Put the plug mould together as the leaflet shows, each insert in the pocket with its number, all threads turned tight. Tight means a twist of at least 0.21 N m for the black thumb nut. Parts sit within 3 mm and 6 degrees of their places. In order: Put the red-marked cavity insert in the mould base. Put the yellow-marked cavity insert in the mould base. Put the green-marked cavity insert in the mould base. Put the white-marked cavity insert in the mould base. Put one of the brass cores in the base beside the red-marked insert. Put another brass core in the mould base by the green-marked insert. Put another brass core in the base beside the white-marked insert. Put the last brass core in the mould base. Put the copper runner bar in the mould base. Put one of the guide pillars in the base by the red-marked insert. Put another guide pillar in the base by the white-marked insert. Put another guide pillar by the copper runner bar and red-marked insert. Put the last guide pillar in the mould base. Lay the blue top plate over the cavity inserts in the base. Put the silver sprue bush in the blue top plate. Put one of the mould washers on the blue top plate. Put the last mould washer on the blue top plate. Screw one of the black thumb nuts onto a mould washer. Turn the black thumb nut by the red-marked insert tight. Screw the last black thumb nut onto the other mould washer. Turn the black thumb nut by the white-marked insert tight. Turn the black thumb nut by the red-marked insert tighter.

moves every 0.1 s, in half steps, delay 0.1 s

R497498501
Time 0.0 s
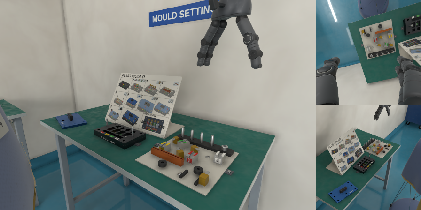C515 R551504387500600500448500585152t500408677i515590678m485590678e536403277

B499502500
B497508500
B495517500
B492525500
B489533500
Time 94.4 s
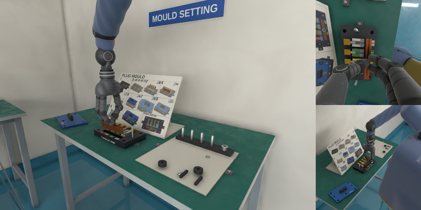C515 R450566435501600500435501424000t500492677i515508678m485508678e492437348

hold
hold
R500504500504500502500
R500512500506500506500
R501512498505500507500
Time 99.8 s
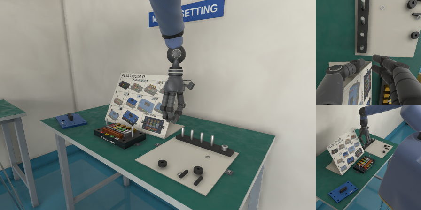C515 R520564437498600493435493424018t500479677i515519678m485520678e492435348

R515506501
hold
hold
hold
R499510502498498499500
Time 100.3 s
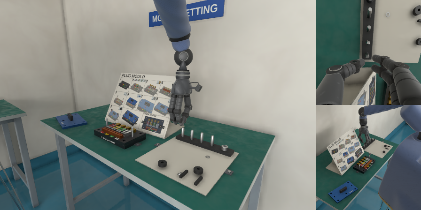C515 R526566437499600492435493424018t500479677i515519678m485520678e492436351

R499522502
R499528502
R499528502
R497526501
R497520501
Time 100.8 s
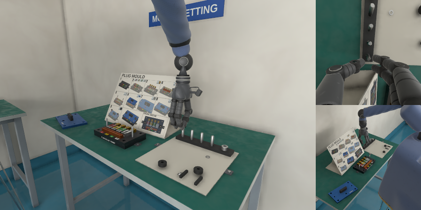C515 R527572437499600491436493424018t500479677i515519678m485520678e492439353

R497514501
R497512501
R497508501
R497504501
hold
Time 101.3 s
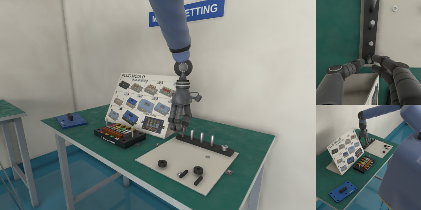C515 R526577437499600491436493424018t500479677i515519678m485520678e493442354

R498498499
Rt500505500i500495500m500495500
hold
Rt500506500i500495500m500495500
Rt500505500i500494500m500495500
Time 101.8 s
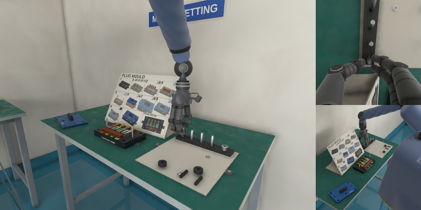C515 R527577437499600491436493424010t500483677i515516678m485516678e493443354

Rt500505500i500494500m500495500
Rt500501500i500499500m500495500
Ri500500499m500495500
Rt500504498i500495498m500499499
Rt500507497i500493497m500498498
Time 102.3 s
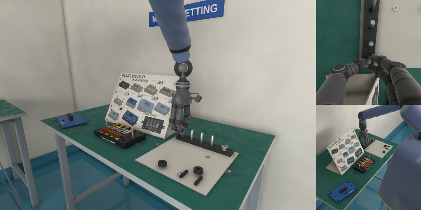C515 R527577437499600491436493424003t500486677i515514679m485510678e493443354

Rt500510496i500491497m500497498
Ri500491497
Rt500507497
hold
Ri500490496
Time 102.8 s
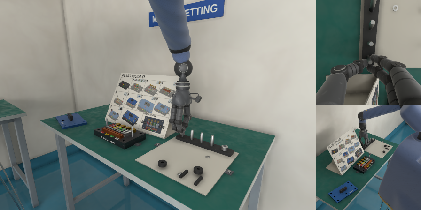C515 R527577437499600491436493424000t500489676i515514679m485506676e493443354

hold
hold
hold
R497494501
hold
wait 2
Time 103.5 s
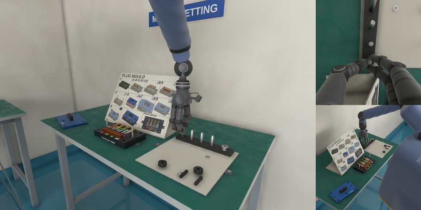C515 R527577437499600491436493424000t500488676i515514679m485506676e493442353

R497482501
R495464502
R483456502500506500500
R465458502500514500500
R439462503500526500500
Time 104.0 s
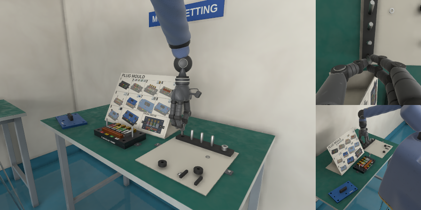C515 R525572437499600492435493425000t500488676i515514679m485506676e492439352

R412470507500538500500e501496482
R396478512499546502500e501504485
R390480518499550502500e498488499
R388484526499552502500e497482514
R390486531499550502500e498494520
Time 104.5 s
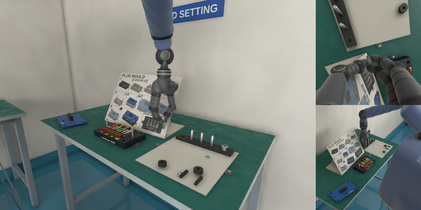C515 R500564440496600493410494456000t500488676i515514679m485506676e492435348

R391488537499552502500e501512523
R396492541501552503500e502524526
R396492548501552503500e502524530
R401496553499552502500e499516543
R403498561500552500500e493494562
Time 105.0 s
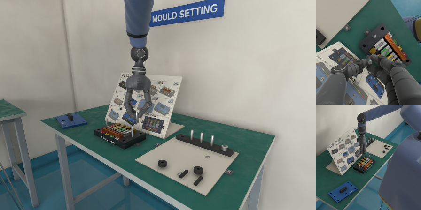C515 R475562449493600496400493498000t500488676i515514679m485506676e492437354

R408498564500550500500e492492566
R416504563501544503500e492516564
R427514558501540503500e494534558
R452516542502528501500e496528537
R472520521502516501500
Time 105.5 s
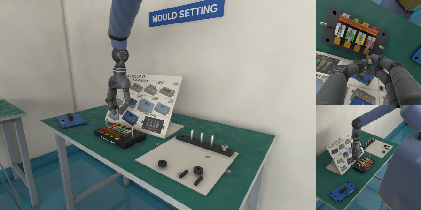C515 R452564466492600499409493541000t500488676i515514679m485506676e490439372

R488510509
R495500504500502500500
hold
R497498501
hold
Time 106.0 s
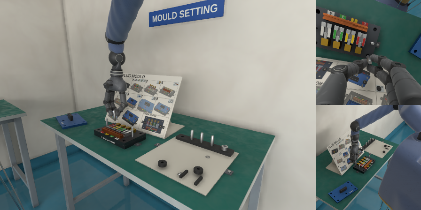C515 R448567469492600500412493547000t500488676i515514679m485506676e489442375

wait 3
R497498501
hold
hold
R498506499501500503500
R500512500499500506500
R500516500499500506500
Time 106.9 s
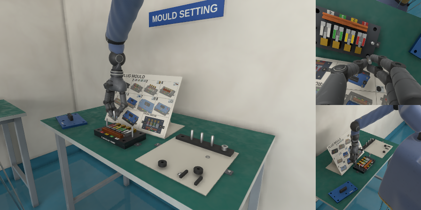C515 R448568469491600500412492547000t500488676i515514679m485506676e489443375

R499516502500500504500
R499512502t500506498i500489496
R497510501
R497508501
R498510499
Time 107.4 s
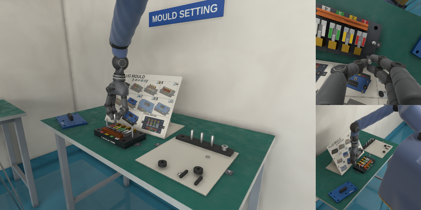C515 R449572469487599499413489547000t500488677i515513679m485506676e490446374

R498510499
R497508501
R497502501
hold
hold
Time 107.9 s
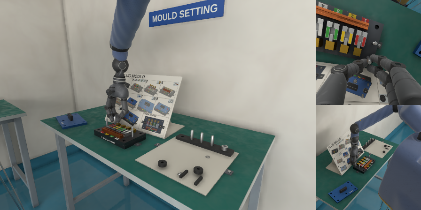C515 R449575469487599499413489547000t500488677i515513679m485506676e490448375

R497498501t500503499i500495498
Rt500501500i500499500
Rt500499500i500502500m500502500
Rt500497500i500503500m500503500
Rt500496499i500503499m500505500
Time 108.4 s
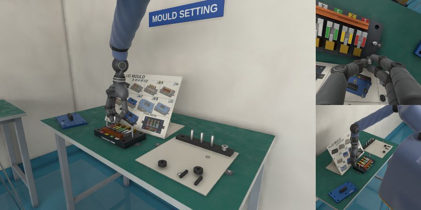C515 R449575469487599500413489547001t500487677i515515679m485506676e490448375

Rt500492500i500506500m500509501
Rt500494500i500504500m500509502
Ri500501499m500507501
Ri500499499m500504501
hold
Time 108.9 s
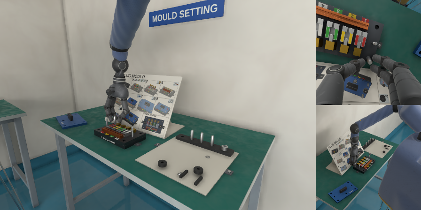C515 R449575469487599499413489547016t500479677i515520678m485516677e490448375

hold
Rm500501500
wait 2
R498482499m500501500
R504462497500498500500
R527446487500488500500
R552438476500476500500e501448469
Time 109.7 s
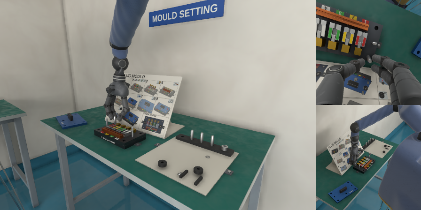C515 R450570468487599499412489546017t500479677i515519678m485519678e490444372

R575446466500464500500e500444462
R590462460499458497500e500452462
R597476455499454497500
R599482456499452497500
R600492454501454498500
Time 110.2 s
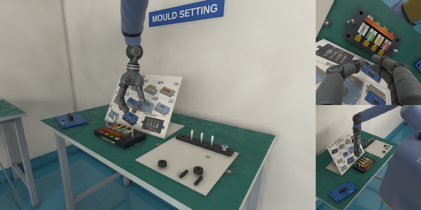C515 R473559458489599496401489511017t500479677i515519678m485519678e490432361

R601496452501452498500e499478472
R601498452500452496500
R600500454500452496500
R600506454502452496500
R600508454502452496500e499492488
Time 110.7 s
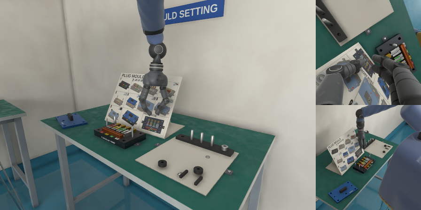C515 R498559446492599493405490471017t500479677i515519678m485519678e490427355

R601510452502454496500e500498491
R600510454501454498500e506524485
R590514456501456498500e508534481
R577518462502462496500
R557516474502472496500e506528494
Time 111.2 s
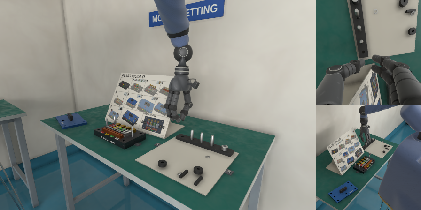C515 R525563434496600492425491434017t500479677i515519678m485519678e491429350

R534510484501482498500e507538495
R513506493
R501500498499498497500
hold
hold
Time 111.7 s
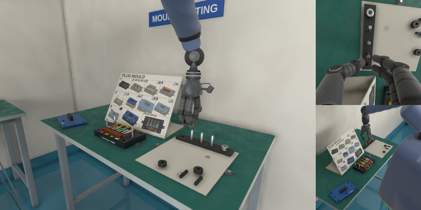C515 R535566430498600492436493424017t500479677i515519678m485519678e492434348

hold
hold
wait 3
R497508501
R500520500
R500528500
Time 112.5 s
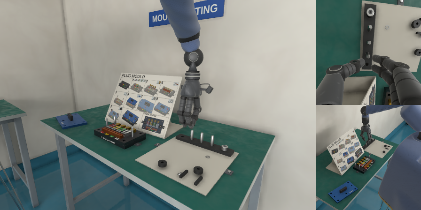C515 R535568430498600492436493424017t500479677i515519678m485519678e492434348

R500528500
R498524499
R498520499
R496516500
R496512500
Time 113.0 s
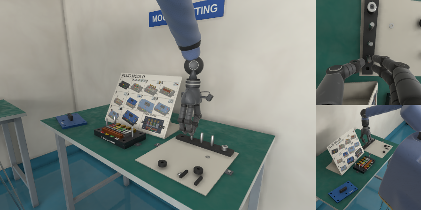C515 R535575430498600492436493424017t500479677i515519678m485519678e492439350

R497506501
R497504501
hold
hold
Rt500504500i500496500m500496500
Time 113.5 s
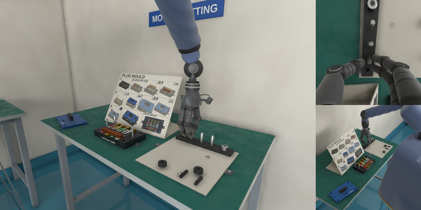C515 R535577430498600492436493424017t500479677i515519678m485519678e493441350

Rt500505500
Rt500505500i500495500m500495500
Rt500505500i500495500m500495500
Rt500505500i500495500m500495500
Rt500502500i500499500m500495500
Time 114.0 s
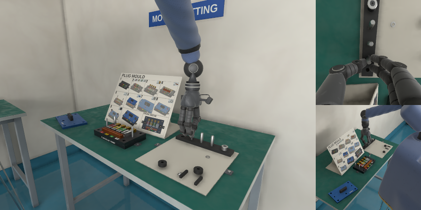C515 R535577430498600492436493424006t500485677i515514678m485513678e493441350

Rt500500499i500501500m500495500
Rt500502499i500498499m500498500
Rt500505498i500495498m500499499
Rt500508498i500493498m500498499
Rt500509497i500492497m500497498
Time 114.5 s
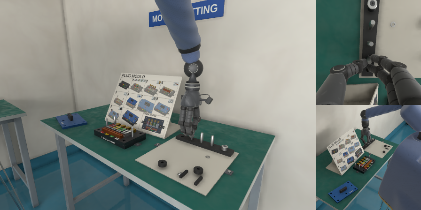C515 R535577430498600492436493424001t500487676i515514678m485509677e493441350

Rt500507497
Ri500490497m500498499
hold
hold
R497482501
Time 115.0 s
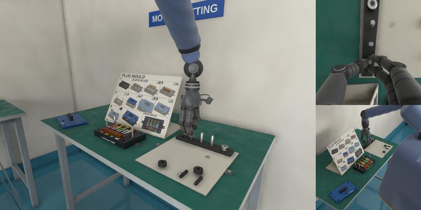C515 R535577430498600492436493424000t500489676i515514679m485506676e493441350

R497466501
R489454503500508500500
R477454505500518500500
R455460507500536500500
R437470511500552500500
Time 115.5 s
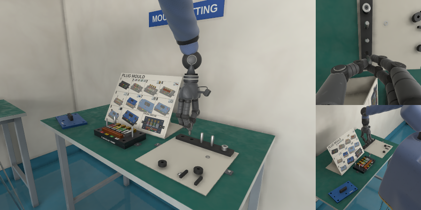C515 R532568430498600493429493430000t500489676i515514679m485506676e492437348

R429478514499562502500e501508485
R424484514499566502500
R419488515499568502500
R420492513499568502500e502522483
R422496514499568502500e499496493
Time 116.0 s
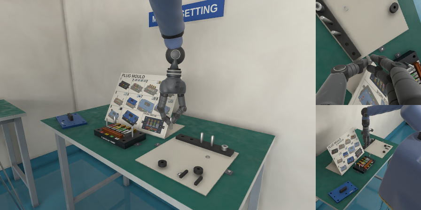C515 R512564434494600495402493482000t500489676i515514679m485506676e492438341

R421498516500568500500e499496493
R418498517502570501500e500512487
R421504512501566503500
R431506510501560503500
R440508511499552502500
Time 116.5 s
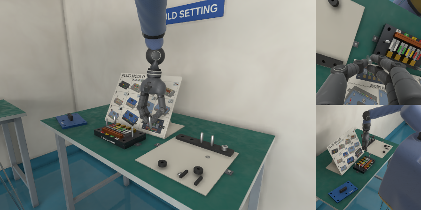C515 R491565437492600500410493543000t500489676i515514679m485506676e492440337

R457508508500538500500
R469508506500524500500
R485502503
R493500501501502503500
R497498501
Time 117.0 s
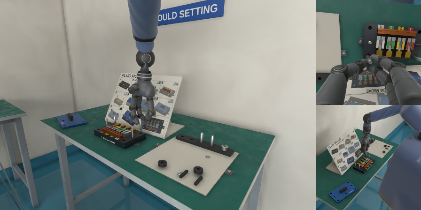C515 R483567439492600502424493564000t500489676i515514679m485506676e493445336

hold
R497498501t500505498i500490496
R497504501500500504500
R499510502500500509500
R501514503501500510500
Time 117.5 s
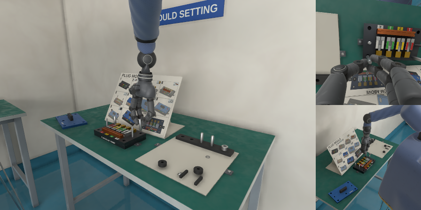C515 R483568439489599502424490564000t500488676i515514679m485506676e493446336

R499514502
R498510499501500503500
R497508501
R497508501e501504503
R497510501
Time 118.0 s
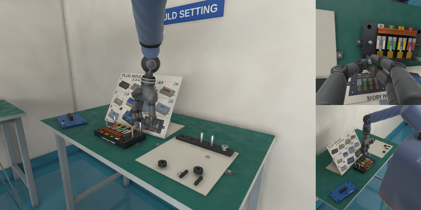C515 R484572439485599503425487564000t500488676i515514679m485506676e493449336

R497508501
R497508501
hold
hold
hold
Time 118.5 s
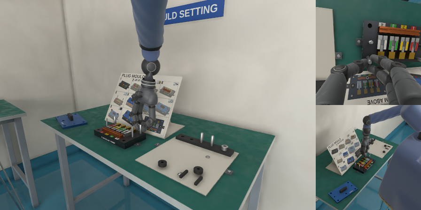C515 R484574439485599503425487564000t500488676i515514679m485506676e493450337

Rt500504499i500492497
Rt500501500i500497499
Rt500499500i500501500m500501500
Rt500498500i500502500m500503500
Rt500497500i500503500m500504500
Rt500496499i500504499m500505500
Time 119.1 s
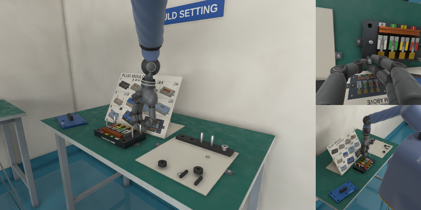C515 R484574439485599503425487564001t500487677i515516679m485506676e493450337

Rt500494499i500505499m500509501
Rt500495500i500502500m500509502
hold
Rm500504501
hold
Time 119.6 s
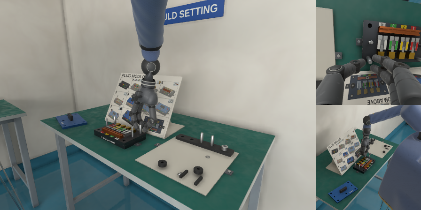C515 R484575439485599503425487564015t500480676i515520678m485517677e493450337

hold
R498482499t500499500m500501500
R501464498498498499500
R516446495499486497500
R534438491501472498500
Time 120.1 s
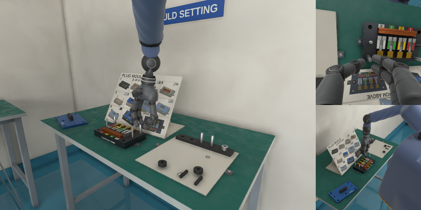C515 R484570439485599502423487563017t500479676i515519679m485519678e493448336

R558444486501456498500e495454509
R571460482499444497500e496454516
R579472479499438497500e496460525
R582484479499436497500
R580492478500436496500
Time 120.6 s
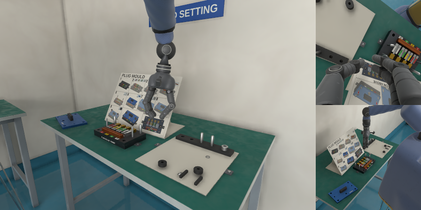C515 R502559434487599496403488521017t500479676i515519679m485519678e492436338

R581496476502434496500
R581502476502434496500
R583506477503434495500
R583512477503434495500e498490524
R579514477502438496500e499494527
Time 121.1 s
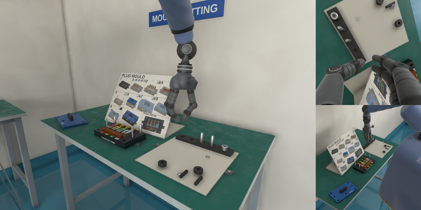C515 R526560428493599493408490461017t500479676i515519679m485519678e491431342

R572516480502442496500e500500525
R562516482502450496500e503518511
R543514487502464496500e505530503
R525514491502478496500e505532498
R509508496501490498500
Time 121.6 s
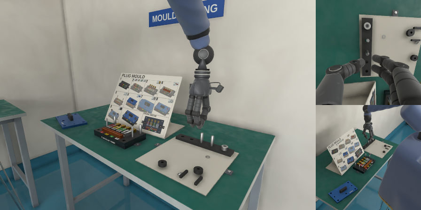C515 R543565423498600492435493425017t500479676i515519679m485519678e492433345

hold
hold
hold
R497510501
R498524499499500497500
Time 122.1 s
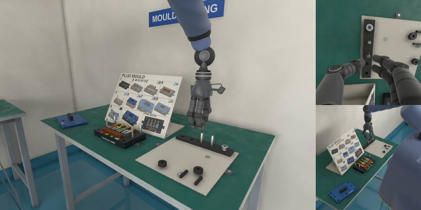C515 R544566423498600493436493424017t500479676i515519679m485519678e492434345

R496530498
R496528498
R497524501
R497520501
R497516501
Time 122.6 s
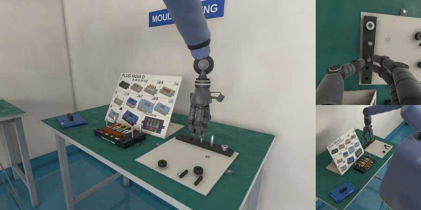C515 R544575422499600492436493424017t500479676i515519679m485519678e492439347

R497512501
R497508501
R497504501e503522504
hold
hold
